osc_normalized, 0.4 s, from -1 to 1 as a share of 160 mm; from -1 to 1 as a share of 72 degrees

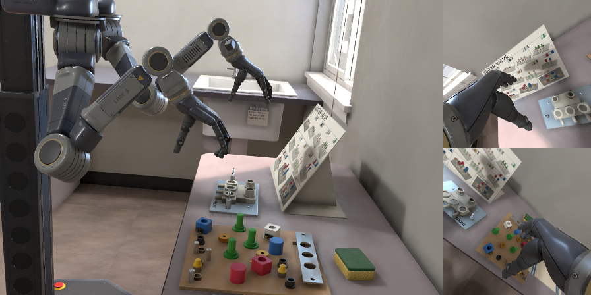R 391 -328 237, 0 0 -100, 100 0 0, 92, tips 15 -12 123, 19 105 124, 4 84 123, -13 92 123, -28 99 105. L 560 23 304, 0 0 -100, -100 0 0, 96, tips 15 12 123, 21 -106 124, 4 -106 125, -13 -107 122, -28 -104 102. Base. Camera 305 -1387 556, 12 95 -28, 99 -10 8

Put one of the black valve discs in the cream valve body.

[0.000, 0.000, 0.000, 0.000, 0.000, 0.000, -0.50, 0.000, 0.000, 0.000, -0.009, 0.000, 0.000, 0.015, -0.094, -0.224, 0.018, -0.181, -0.317, 0.030, -0.286, -0.300, 0.000, 0.000, 0.000, 0.000, 0.000, 0.000, -1.00, 0.000, 0.000, 0.000, 0.000, 0.000, 0.000, 0.000, 0.000, 0.000, 0.000, 0.000, 0.000, 0.000, 0.000, 0.000, 0.000, 0.000, 0.000]
